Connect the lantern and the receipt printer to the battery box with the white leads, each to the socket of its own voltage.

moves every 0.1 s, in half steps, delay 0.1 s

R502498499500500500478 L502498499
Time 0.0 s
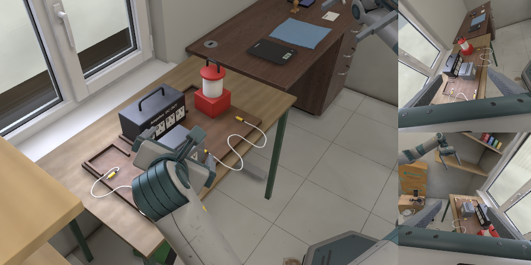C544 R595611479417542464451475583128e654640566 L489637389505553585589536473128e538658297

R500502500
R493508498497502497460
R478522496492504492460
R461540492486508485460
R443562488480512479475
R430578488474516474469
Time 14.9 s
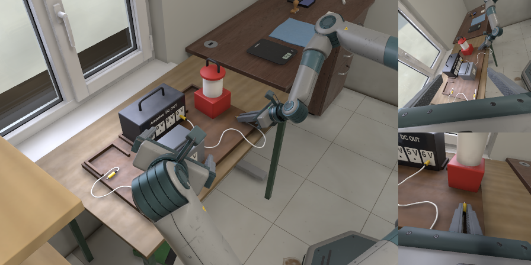C544 R538736524436557552563500578010e620655551 L489637389505553585589536473128e538659297

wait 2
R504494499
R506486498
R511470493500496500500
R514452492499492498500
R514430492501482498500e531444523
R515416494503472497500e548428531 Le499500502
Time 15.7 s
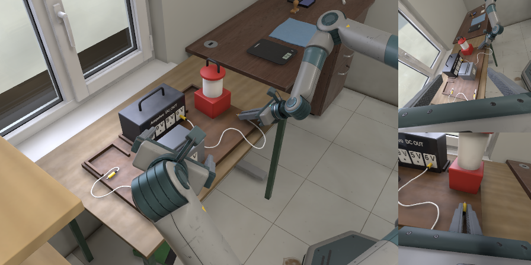C544 R539731522435557550561499579010e621653552 L489637389505553585589536473128e538659297

R514408498505464497500e569420539
R514410505505458497500e593438545
R509414516508454498500e620460555
R508420529508452498500e639486554
R504432545508452498500e648500551
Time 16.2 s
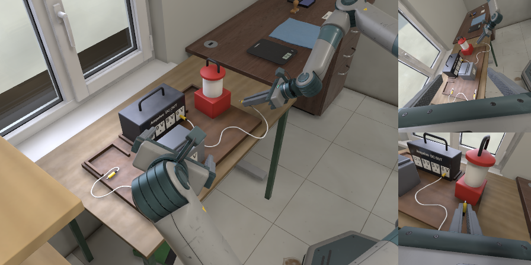C544 R541713523425558534537494593010e636639560 L489637389505553585589536473128e538658297

R501440556508452498500e641492541
R495456568508450500500e623478527
R491472573508450500500e595466516
R488488578507452502500e568466506
R485500576507452502500
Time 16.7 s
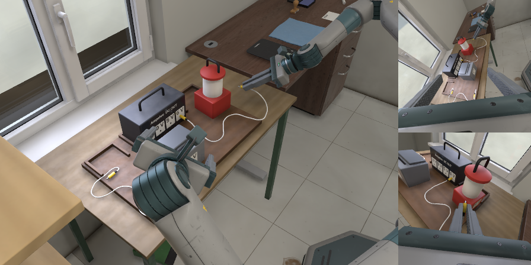C544 R540704535419558510503488599010e663636567 L489637389505553585589536473128e538658297

R485514575507452502500
R480518572507454504500
R481516559507462504500
R487514545507472502500e453458486
R491514529504478501500e462484491
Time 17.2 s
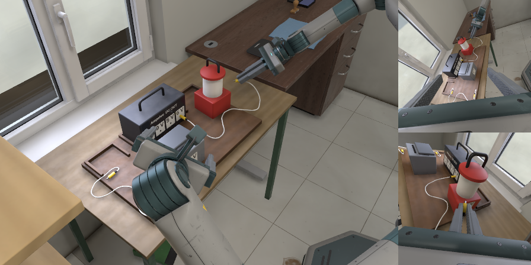C544 R536707550418556486473483595010e665626566 L489637389505553585589536473128e538658297

R496518524504480499500
R496524524504480499500
R489530528504476501500
R480542534505466503500e435532491
R474554534507458504500e418550487
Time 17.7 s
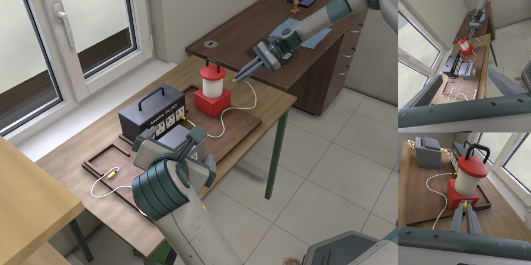C544 R534712556421556476458480589010e659625565 L489637389505553585589536473128e538658297

R468562527507456504500
R471562514507460504500
R473556501505464505500
R481542493503472505500
R487528491503482503500
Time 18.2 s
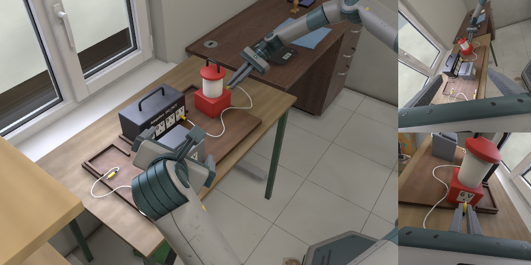C544 R528724560430556456435476572010e642637562 L489637389505553585589536473128e538658297

R494514493502490501500
hold
R501500498
hold
hold
hold
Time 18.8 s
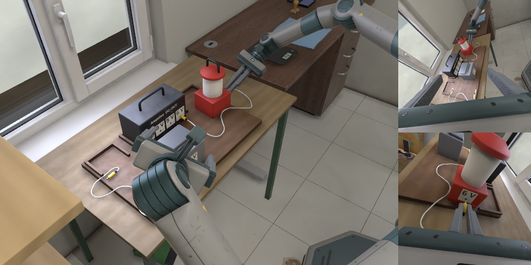C544 R527727559432556452431474568010e637642560 L489637389505553585589536473128e538658297

R499498498507500502500
R499498498516502504500
R497500497526506505500
R497500495535508507500
R494498493541508507500
R494498493541508507500
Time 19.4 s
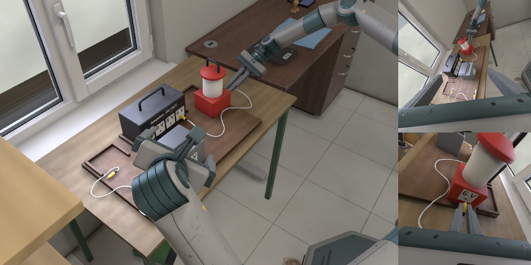C544 R526728558430559461433464565010e640638561 L489637389505553585589536473128e538658297

R494498493531506506500e499472496
R494498491519504503500
R491498490
R490498486
R488498485e477496490
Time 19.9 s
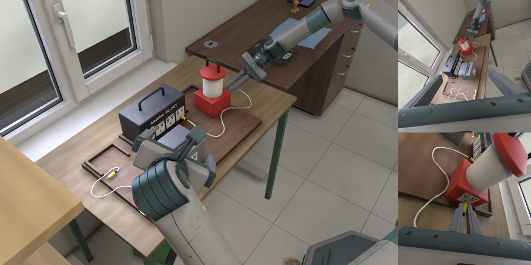C544 R524728557426563476437449559010e641632561 L489637389505553585589536473128e538658297

R485498481e475502490
R485498481e475502490
R485498481e479504491
R485498483e481506493
R487498483499498502500e484506494
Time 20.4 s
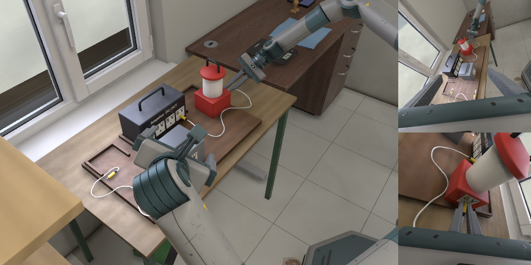C544 R523728556426564478438449559010e639631560 L489637390505553585589536472128e538658297

Re486508495
hold
hold
hold
R490498486
R492496488
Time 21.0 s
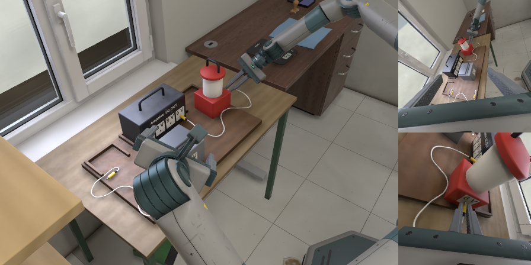C544 R523728556426564478438449559010e638630560 L489637389505553585589536473128e538658297

R495496491503500503500
R498496492509504502500
R498494492515510502500
R497494490518512504500
R495494489516510504500
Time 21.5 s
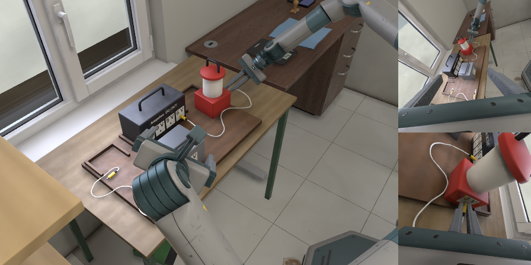C544 R523728556425565485440445558010e639630560 L489637389504553585589536473128e538658297

R492494486511506503500
R490494484
R487496483502500501500
hold
hold
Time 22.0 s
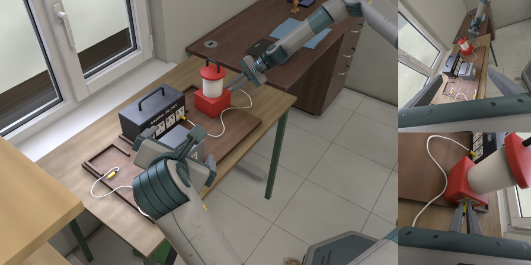C544 R523727555425566494444440557010e641630561 L489637389505553585589536473128e538658297

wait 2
R490496484497496503500
hold
R488498485495494505500
R491498488493494506500
R493498489493492506500
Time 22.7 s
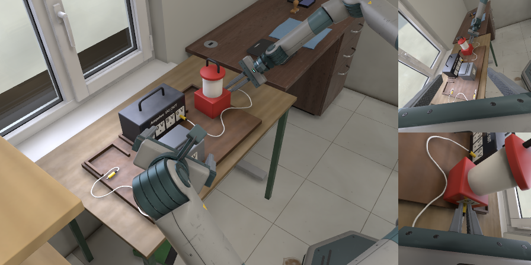C544 R523727555424565494444440557010e641630561 L489637389505553585589536473128e538658297

R491498488493492506500
hold
R491498488495494505500
hold
hold
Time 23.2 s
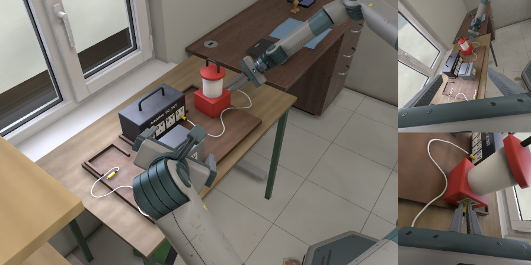C544 R523728555423563489444440557010e643634562 L489637389505553585589536473128e538658297

hold
hold
R498498494 L493500498498492501478
R504498499 L485504498498484499460
R504498501 L470512498493466498475
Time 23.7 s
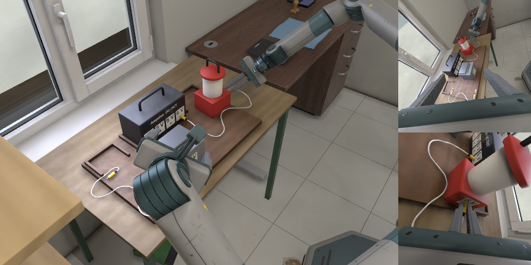C544 R523728555422562488444440557010e643634562 L488637389503553584590536474095e538658297

R504498499498498501515 L460520498490450494475
L451528497488434493500
R504496499 L447534496487426491479
R507494502 L445540494487420491500
R514488505 L446544492489420489478
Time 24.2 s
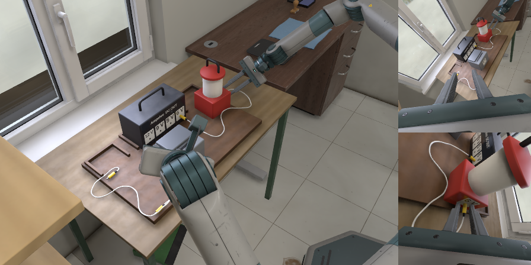C544 R523727555422562487443440556025e644634563 L479643389474561575595531509042e541657291

R525472510499502504500 L448546491489418489500
R537452515500504506505 L451546488490418486500
R547422520499508513500 L456548489492418486500
R553396521498512517508e604492524 L458548489494418485500
R554376523500514523500 L459550486495418483500
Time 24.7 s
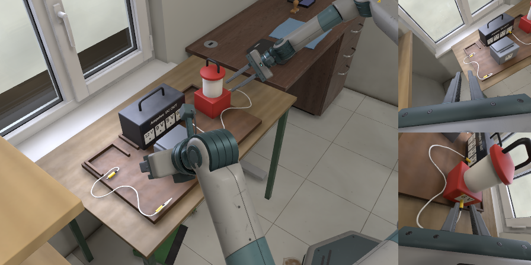C544 R529719558419558489448438558036e652632565 L468653387445570545578524558020e539655294

R556364522500516525503e641524522 L463550487497418482500
R558364524500516525500e639536516 L466550489499418482500
R551376521500514523500e616534508 L470552487501418481500
R540402516499510519500e582528503 L470554487503418481500e461486587
R528432511499506513500 L470556489504418482500e467466577
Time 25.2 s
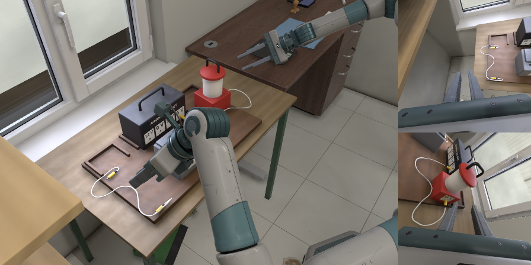C544 R540693562410545499465431563038e679636569 L460664385438578510537517592020e531656310

R516460506500504508500 L472556489505418482500e471446570
R507480502499502504500 L475554490508418483500e474438565
R504492499 L477554490510418485500e480440565
L477552492513418486500e483446567
R501496498 L479552491513418488500e483468575
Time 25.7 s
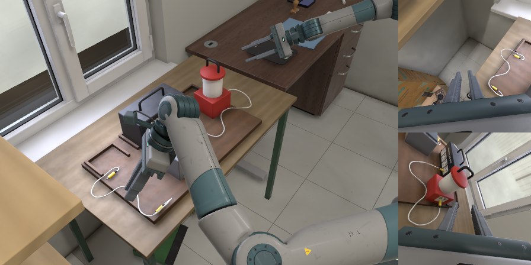C544 R542687563409540501470430564038e687638568 L454676384452586481482511598020e526646324

L479554493516420490500e485476575
L480556495517420493500e485490576
L481556497517420495500e489506575
L483552498518424497500
L487550499516432498500
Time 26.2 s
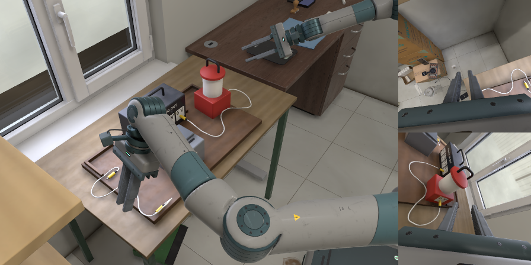C544 R542687563408540501470430564038e687638568 L449687383473591469431504572020e523641338

L492538500514448498500
L496528501508464500500
L500514500504480501500
hold
hold
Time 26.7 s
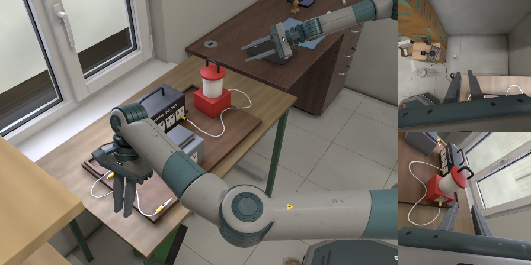C544 R542687563409540501470430564038e687638568 L448694383484594470412501548020e522644348

hold
hold
hold
R499496496 L501498496
R498496494 L503496495
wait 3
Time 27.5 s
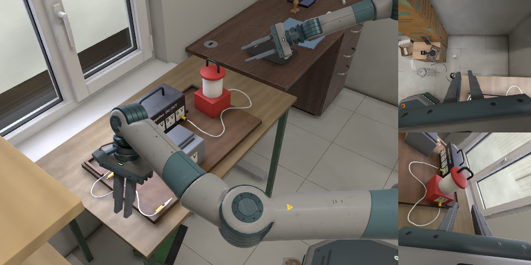C544 R542687563408540501470430564038e686638568 L448694383484594469412500548020e522645347

hold
B503499498
B511495492
B523490484
L499502504500500500500 B534486477
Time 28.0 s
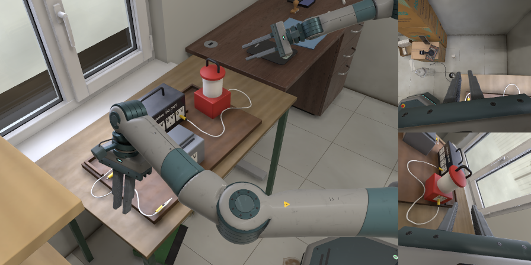C544 R543686566408540503471429564038e687638570 L446694388483594470413500549020e520644350

B542482472
B546479469
B547479468
B544481469
B538483473
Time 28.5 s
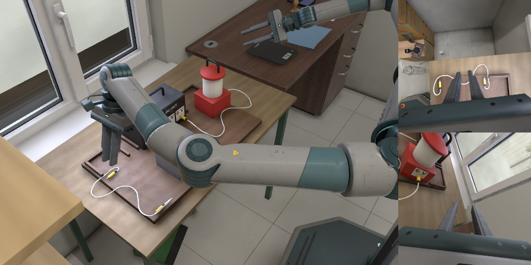C544 R545687600409540512478430568038e688638585 L429694433480594472419500558020e500645384

B529487479
B518492487
hold
hold
hold
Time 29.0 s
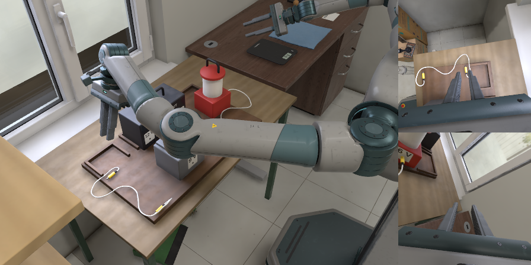C544 R548687615410540517481430569038e692638594 L424694454479594473422500562020e490645405

L500500500
hold
hold
hold
hold
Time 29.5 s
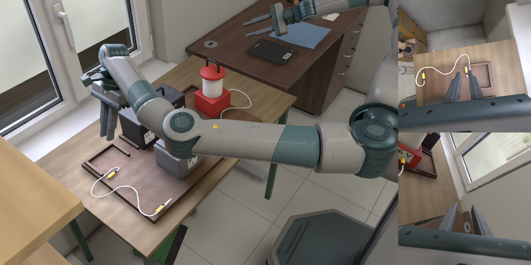C544 R548687615410540517481430569038e691638594 L423694454479594473422500562020e490645406

hold
hold
hold
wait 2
L501504498
L501512498
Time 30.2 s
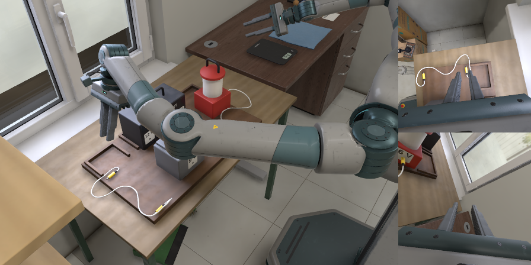C544 R548687614410540517481430569038e691638594 L424694454479594473422500562020e490645405

L499530498
L499550498
L499574498
L497592497
L497600497
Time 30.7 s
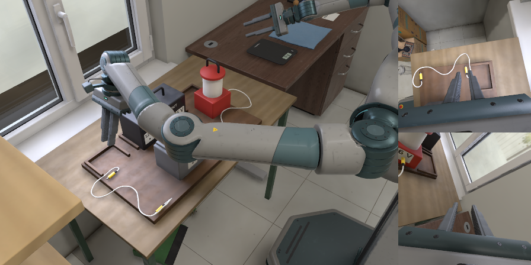C544 R548687614410540517481430569038e691638594 L423701454479594473422500562020e490648405

L497598497
L499584496
L498568494
L499546496
L499530496
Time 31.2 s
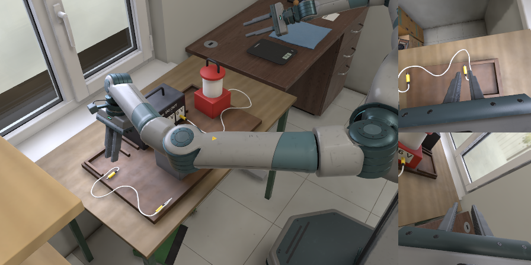C544 R548687614410540517481430569038e691638594 L422720454479594473422500562020e491658405

hold
hold
L501500498
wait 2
L501506496
L500514494
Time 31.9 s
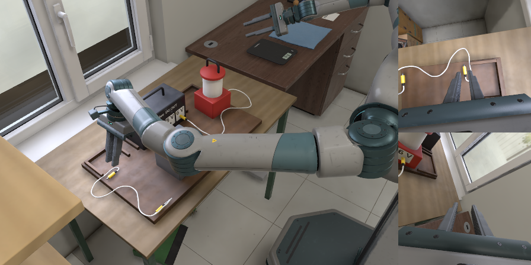C544 R548687614410540517481430569038e691638594 L422724453479594473422500562020e491660405

L497528490
L496540486
L496546485500498500500
L496546485
L497538488
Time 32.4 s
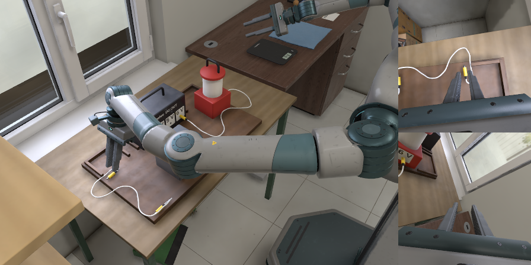C544 R548687614410540517481430569038e691638594 L421730452479594473422500562020e492663405

L497532490
L498522494
L499512496
L501506498
hold
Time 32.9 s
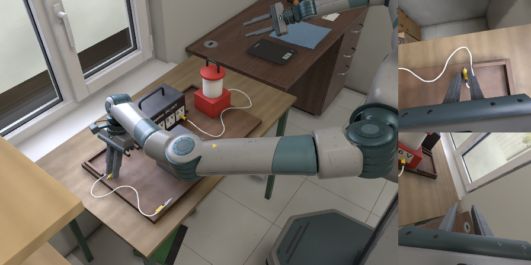C544 R548687614410540517481430569038e691638594 L421737450479594473421500562020e492666406

L501500498502500499480
hold
hold
hold
hold
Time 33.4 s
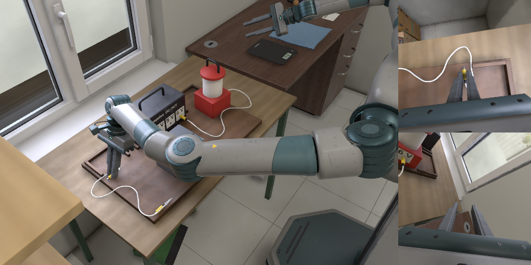C544 R548687614410540517481430569038e691638594 L421737450479594474421500562010e492666405

hold
L501494498
L501488498500502500500
L504478499500506500500
L508470500500514500500
L513466503500524500500
L517466502500534500500
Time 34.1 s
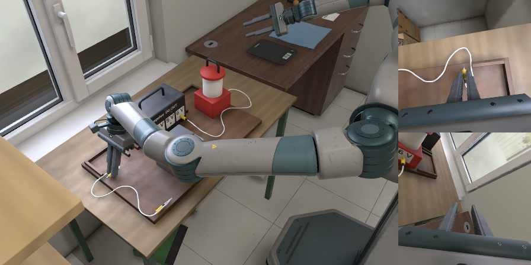C544 R548687614410540517481430569038e691638594 L421735451478594474423500564010e492665404

L522470504500542500500
L524472504500546500500
L526474503500548500500
L526474503502548499500
L528476503501548498500
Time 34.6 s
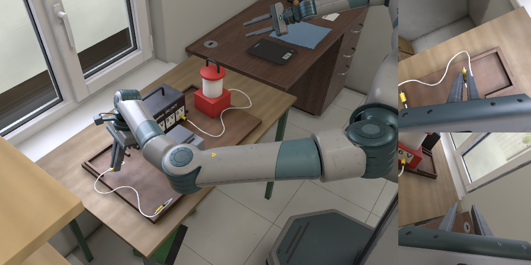C544 R548687614410540517481430569038e691638594 L425729452471594481445500583010e491663393

L528478503501548498500
L528480505499548498500
L528482503500548500500
L526484503500548500500
L526486503502550499500
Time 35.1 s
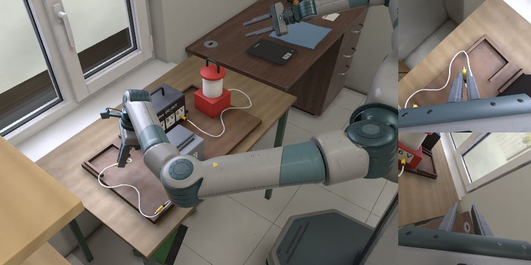C544 R548687614410540517481430569038e691638594 L430724453467594492476500597010e491661382

L526488503502550499500
L526490503502550499500
L526494503500548500500
L525496501500548500500
L528498503500548500500
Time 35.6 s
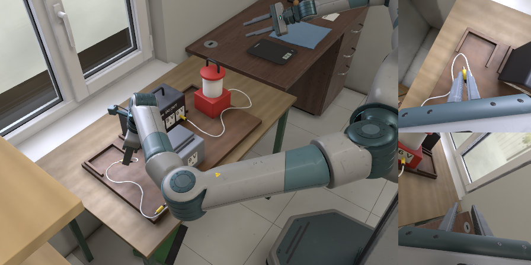C544 R548687614410540517481430569038e691638594 L435722453466594504511500599010e492660372

L528500503500548500500
L526504503500548500500
L526506503500548500500
L524508504502546499500
L524508504502542499500
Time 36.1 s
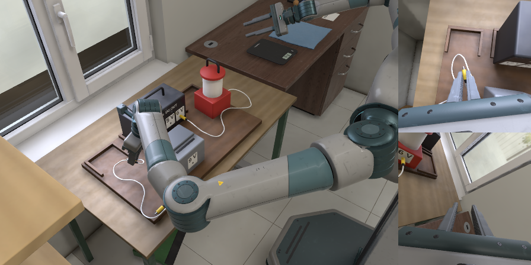C544 R548687614410540517481430569038e691638594 L440723454469594515544500590010e494660365

L517508502502534499500
L513504501500524500500
hold
L504498499500506500500
hold
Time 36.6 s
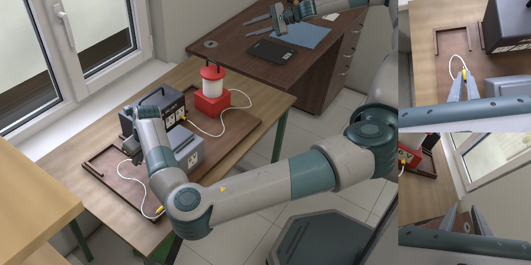C544 R548687614410540517481430569038e691638594 L444725455473594522563500578010e495661362

hold
hold
L500500506
L500500516
L501502533
